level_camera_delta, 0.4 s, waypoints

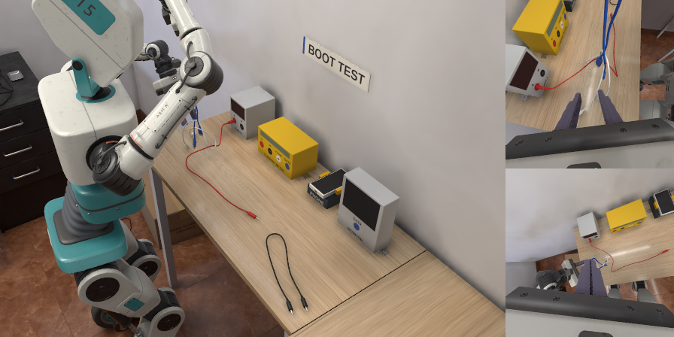R -179 679 1407, 19 91 38, 19 34 -92, 2. L -229 997 1489, 38 85 -35, -61 -5 -79, 42. Base. Camera 1109, 0 63 77, 100 0 0

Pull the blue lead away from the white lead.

R500500500500500500498 L489490469495532486500 B500500500
